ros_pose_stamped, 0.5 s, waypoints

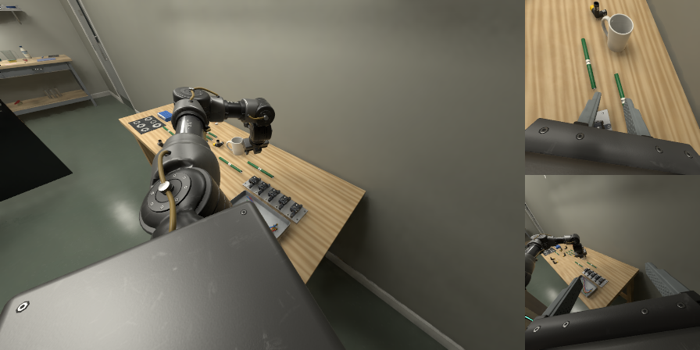R 388 -81 1421, 41 86 -29, 91 -41 7, 110. L 384 739 1022, 6 57 -82, 99 -10 0, 40. Base. Head 62 43. Camera 89 73 1530, 35 65 -68, 88 -47 0
right_pose: {position: {x: 0.3880, y: -0.0808, z: 1.4210}, orientation: {x: -0.664, y: -0.452, z: -0.515, w: 0.299}}
right_gripper: {position: 0.1100}
left_pose: {position: {x: 0.3836, y: 0.7388, z: 1.0222}, orientation: {x: -0.708, y: -0.639, z: -0.222, w: 0.203}}
left_gripper: {position: 0.0402}
base: {forward: 0.0000, left: 0.0000, turn_left: 0.000}
head: {pan: 1.081, tilt: 0.746}

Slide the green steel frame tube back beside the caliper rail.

finished: true
